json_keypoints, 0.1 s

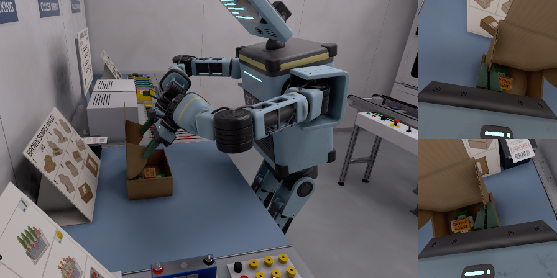R 538 -114 179, 63 -3 -78, -6 -100 0, 2. L 536 101 179, 62 4 -78, 5 -100 0, 3. Base. Camera 571 1033 647, -25 -88 -40, -97 24 5
{"right": {"points": [462.6, -109.7, 272.2, 538.4, -102.6, 178.8, 537.1, -124.9, 178.8]}, "left": {"points": [461.2, 96.9, 272.8, 536.5, 89.9, 179.0, 535.3, 112.4, 179.0]}, "base": [0.0, 0.0, 0.000]}

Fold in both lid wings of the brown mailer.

{"right": {"points": [438.9, -109.9, 251.5, 520.1, -102.3, 162.7, 518.7, -125.3, 162.5]}, "left": {"points": [436.6, 96.8, 251.9, 517.9, 89.8, 163.4, 517.0, 109.8, 163.2]}, "base": [-0.1, 0.0, 0.000]}
